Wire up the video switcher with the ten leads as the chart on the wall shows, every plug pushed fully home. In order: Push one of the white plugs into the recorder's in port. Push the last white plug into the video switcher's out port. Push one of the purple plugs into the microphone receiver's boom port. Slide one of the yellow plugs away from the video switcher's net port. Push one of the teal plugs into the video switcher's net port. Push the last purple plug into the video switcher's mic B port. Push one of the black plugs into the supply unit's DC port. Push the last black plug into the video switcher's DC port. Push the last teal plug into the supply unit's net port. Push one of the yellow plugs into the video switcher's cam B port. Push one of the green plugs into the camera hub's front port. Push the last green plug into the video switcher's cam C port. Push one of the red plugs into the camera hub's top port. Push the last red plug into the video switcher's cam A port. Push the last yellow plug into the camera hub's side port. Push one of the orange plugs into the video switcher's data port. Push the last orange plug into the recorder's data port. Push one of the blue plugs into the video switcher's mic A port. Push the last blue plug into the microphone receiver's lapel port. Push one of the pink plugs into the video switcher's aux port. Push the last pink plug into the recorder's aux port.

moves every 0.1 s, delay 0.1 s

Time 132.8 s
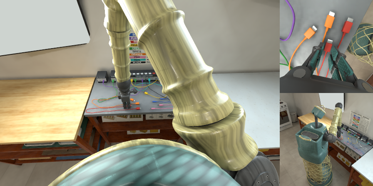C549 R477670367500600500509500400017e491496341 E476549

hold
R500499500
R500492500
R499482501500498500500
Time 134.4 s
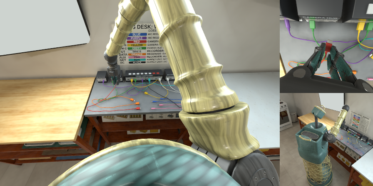C549 R453650414501600500599499486017e513504359 E476549

R492520515501490501500e499524514
R496527507501497500500e494522510
R499525502
R500517501
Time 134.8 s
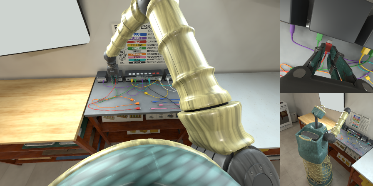C549 R449659423500600501600500506017e514516367 E476549

R500507501
hold
hold
hold
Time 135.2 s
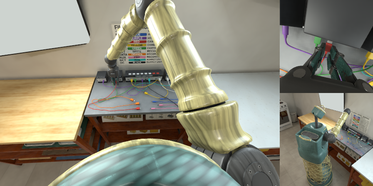C549 R449663423500600502600500505017e512519368 E476549

R499500500
R498501501
hold
R499500502
R500499504
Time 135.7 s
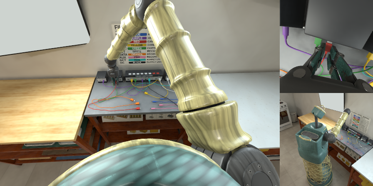C549 R449663424500600501600500505017e512520368 E476549

R500499506
R500500506
R499501508
R499501509
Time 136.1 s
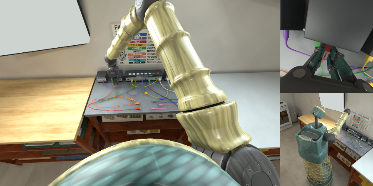C549 R449663426500600501600499505017e512521369 E476549

R499501510501499501500
hold
R499501505
R499501503
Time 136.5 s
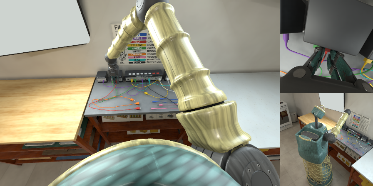C549 R448663428500600501600500506017e513522370 E476549

R499501502
R499501500
R499501499
hold
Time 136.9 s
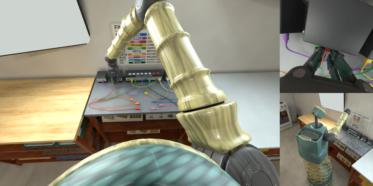C549 R448663427500600502600500505017e512521369 E476549

hold
hold
R499501499499500500510
R499501499499500500506
hold
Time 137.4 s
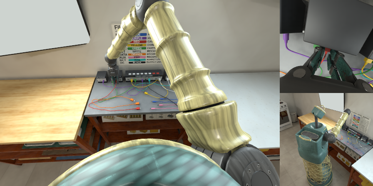C549 R448663427500600502600500505023e512521369 E476549

hold
R500496500
R500490499
R502486494501502500500
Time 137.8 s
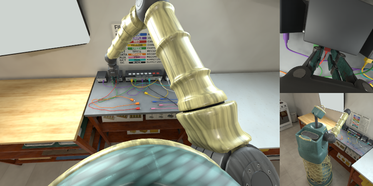C549 R449662427500600501600500505023e513521369 E476549

R507486484500507500500
R516491470500515500527
R526496459500524500500e498467480
R532499451499531500500e496465476
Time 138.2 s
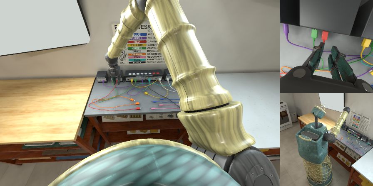C549 R454658417500600502599500488029e513512364 E476549

R535499450499534500500e491466473
R536499450499535500500e489469472
R536500450499535500500e489473473
R536500450499535500500e490476475
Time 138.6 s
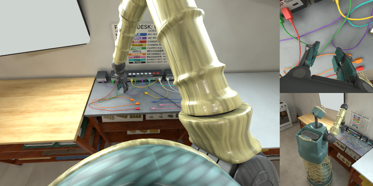C549 R469658395500600501580501440050e510497352 E476549

R536500450499535500500e491479476
R536500450499535500500e493482478
R535500451499534500500e496485482
R530499458499530499500e499488487
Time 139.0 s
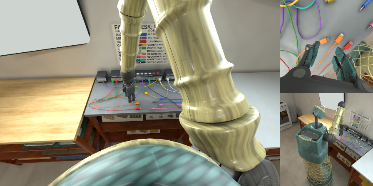C549 R485658373499600501538501408050e506487341 E476549

R523500468499523499500e500492492
R514501480499514500500e500496495
R506501491e500499499
R501501498499501500500
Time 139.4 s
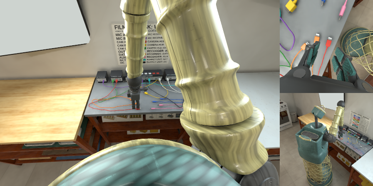C549 R494658361500600501509501400050e506483337 E476549

hold
R500500500
hold
hold
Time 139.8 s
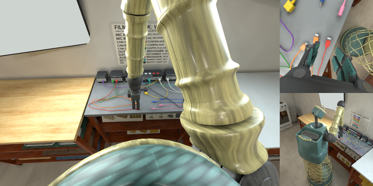C549 R494658361500600500509500400050e506483337 E476549

R499500500500500500478
hold
hold
hold
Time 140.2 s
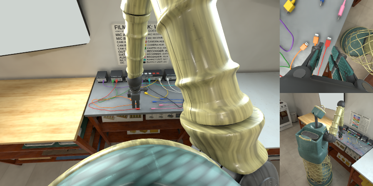C549 R494658361500600500509500400028e506483337 E476549

R500505499
R500515499
R500523500
R500527500
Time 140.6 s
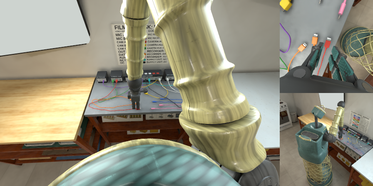C549 R494662361500600500509500400028e505486340 E476549

R500522500
R500512500
R500504500500500500472
hold
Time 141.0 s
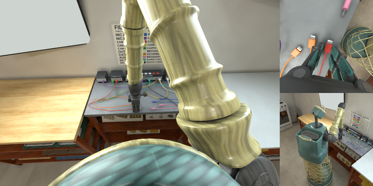C549 R494671361500600500509500400028e502494346 E476549

hold
hold
R499495499
R499487500
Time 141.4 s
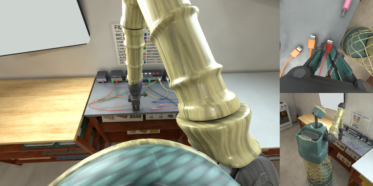C549 R494670361500600500509500400017e502494346 E476549

R498475506501495500500
R495462515500488499500
R491459529500479499500e521474483
R487469544500469500500e527487499
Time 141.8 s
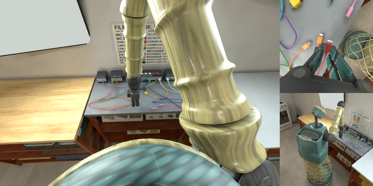C549 R492657366500600500522500402017e505485339 E476549

R484483554500462500500e527503515
R483494558500459499500e526514526
R482499558500458499500
R482500557501458500500
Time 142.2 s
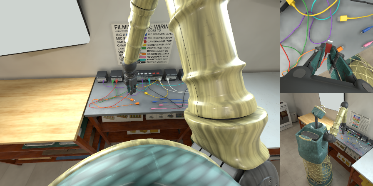C549 R485651389501600500572499431017e517485344 E476549

R482500557501459501500
R483501556501460501500
R486503549501466500500e523532528
R489508537502475500500e514529522
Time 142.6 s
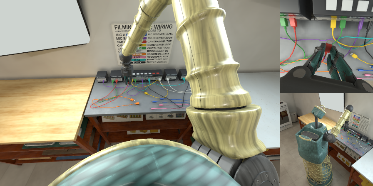C549 R478651414500600500599500486017e530497359 E476549

R492515523502484500500
R496525512501493501500
R498527505
R499522502
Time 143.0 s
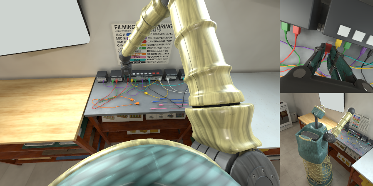C549 R475659424500600501600500506017e533509368 E476549

R499512501
hold
R500500500
hold
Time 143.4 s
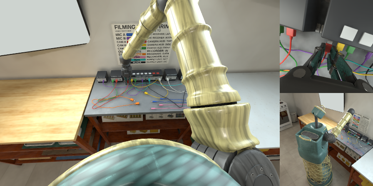C549 R475663425499600502600500506017e531514370 E476549

hold
hold
hold
hold
R500500501
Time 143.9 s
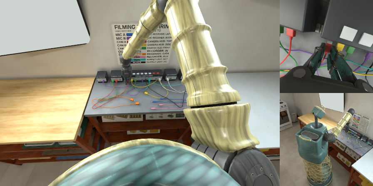C549 R475663425500600502600500506017e531514370 E476549

R500500503
R500500504
R500500505
R500500507
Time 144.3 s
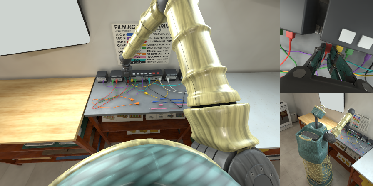C549 R475663426500600502600500506017e531514370 E476549

R499499507
R499499508
R499500509
R499500509
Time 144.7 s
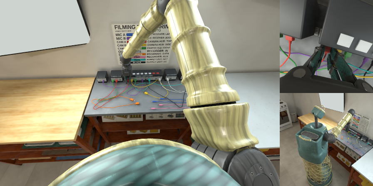C549 R475663429500600501600500506017e532516371 E476549

hold
R500500503
R500500501
R500500499
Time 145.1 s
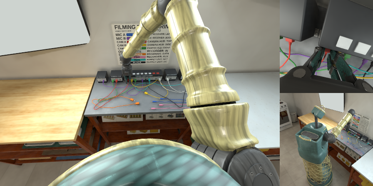C549 R475663429500600501600500506017e532516372 E476549

R500500498
hold
hold
R500499498500500499510
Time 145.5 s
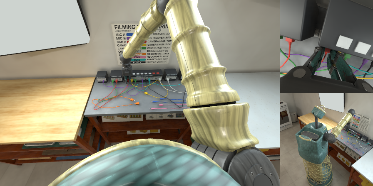C549 R475663429499600502600500506017e531516371 E476549

R500499498500500499506
hold
hold
R500497500
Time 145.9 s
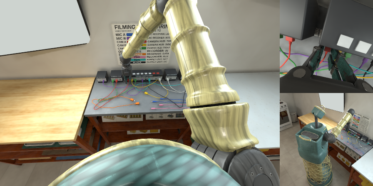C549 R475663428500600502600500506023e531515371 E476549

R500491500
R504486495500498500500
R511486487500493500500e519486496
R523490478499485500527e530485496
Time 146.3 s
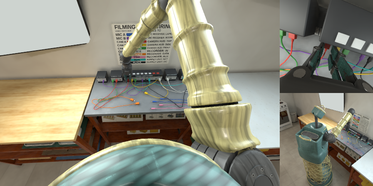C549 R476659427500600502600500509023e532513369 E476549

R537495470499475500500e539484494
R546499466499469500500e547486493
R550500465499467500500e552489493
R551500466499466499500e554491492
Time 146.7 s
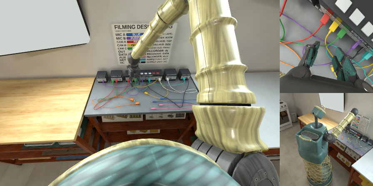C549 R493657414499600501589500546050e549506367 E476549

R550500466499465499500e553493491
R544500471499470499500e547495490
R534500478499477499500e536498492
R521501486500485499500e522499495
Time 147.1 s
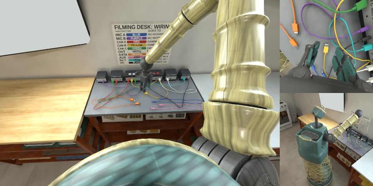C549 R514657401499600500557500582050e571502363 E476549

R509501494500494499500e509500498
R502501498e501501500
Re499501500
hold
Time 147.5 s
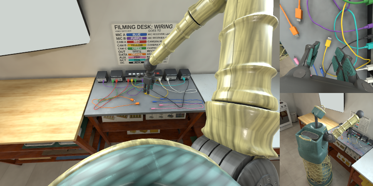C549 R518658398500600500549500587050e577502361 E476549

hold
R499500500
R499500500
hold
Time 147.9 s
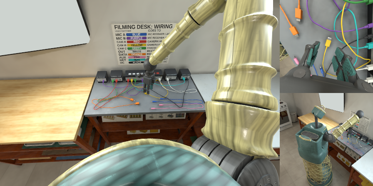C549 R518658398500600500549500587050e577502361 E476549

R499499500
hold
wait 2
R500510500500500500478
R500521500
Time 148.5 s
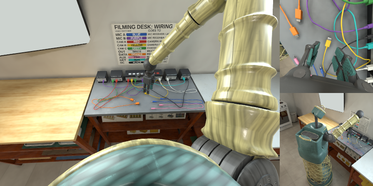C549 R518658398500600500549500587050e577502361 E476549

R499526501
R500525501
R500517500
R500507499500501500472
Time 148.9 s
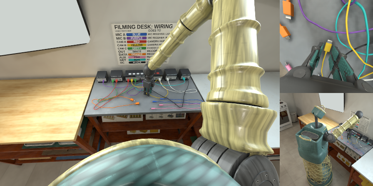C549 R518669398500600500549500587028e571508366 E476549

R500501499
R500500500
hold
R500499500
R500492500
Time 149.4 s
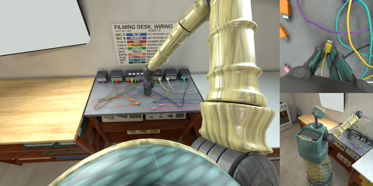C549 R518670398500600500550500587017e570509367 E476549

R497481500e510490493
R488467503500505500500e510483488
R478458508500511500500e501479486
R462463514500517500500e482483492
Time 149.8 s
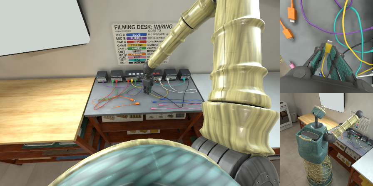C549 R515662399500600500553500585017e572505364 E476549

R450475519500523500500e463491500
R444489522500525500500e451499505
R443497522501526501500e447505507
R444500521501527501500
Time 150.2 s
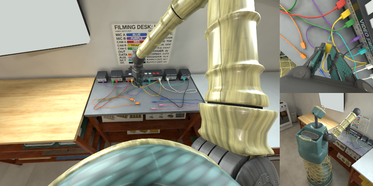C549 R496650407501600500577500564017e558500363 E476549

R444500521501527501500
R443500521501526501500
R445501520501524501500
R458505517501519500500e461515502
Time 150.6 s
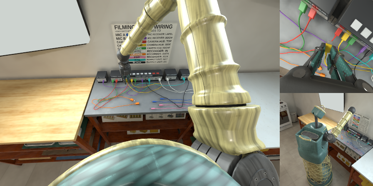C549 R471651416500600500596500528017e534504365 E476549

R471510514501514500500
R485520510501508501500
R496528506
R500525504
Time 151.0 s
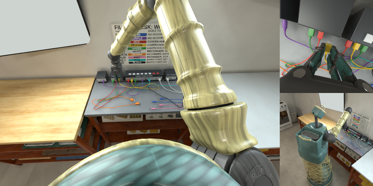C549 R457656422501600501600499505017e520512366 E476549

R501516503
R501507502
hold
hold
